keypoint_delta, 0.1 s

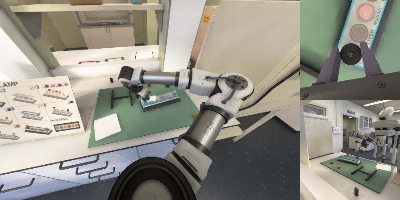R -29 427 446, 29 88 36, 77 0 -63, 34. Base. Head 3 46. Camera 518, 0 71 70, 100 0 0

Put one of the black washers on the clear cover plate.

R500505500508500494492500506 B500500500 E501500
